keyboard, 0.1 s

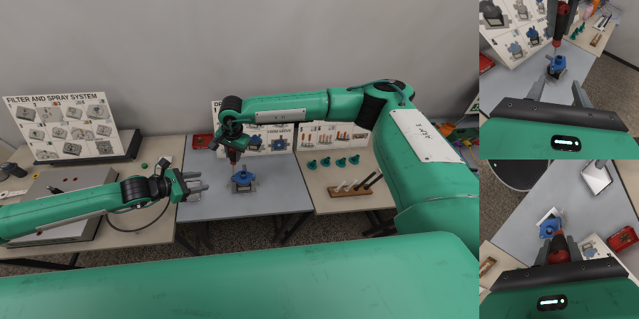R -24 525 414, -1 100 1, -89 -1 45, 33. L -139 553 320, 74 50 45, 53 -2 -85, 55. Base. Head -5 53. Camera 1623, 0 80 60, 100 0 0

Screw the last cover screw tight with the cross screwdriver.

R> d1 e11 x33
